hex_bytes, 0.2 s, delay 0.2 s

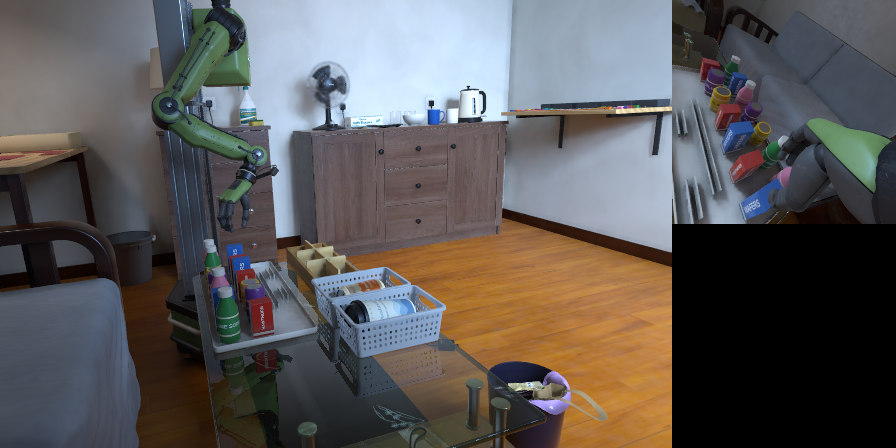R -315 318 1327, -4 100 -1, -58 -3 -81, 42, tips 15 19 124, 24 75 125, 6 75 126, -10 40 66. Base. Camera 903, -1 24 97, 100 4 0

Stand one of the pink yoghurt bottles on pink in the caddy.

8067FC802800800800901800800800800800800800800800800800800800800710
